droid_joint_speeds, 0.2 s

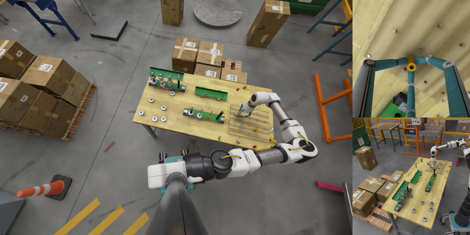R joints 69 93 -85 87 -88 73 9, 379 -598 35, 0 0 -100, -97 26 0, 14, tips 0 -14 198, 12 7 199, -11 6 199. Torso joints 405. Base. Camera 41 -20 1044, 36 -4 -93, -13 -99 -1

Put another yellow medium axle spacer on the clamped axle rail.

[0.08, 0.05, 0.14, 0.12, -0.03, 0.21, 0.08, 1.00, 0.000, 0.000, 0.000, 0.000, 0.000, 0.000, 0.000, 0.000, 0.000, 0.000, 0.000, 0.000, 0.00]
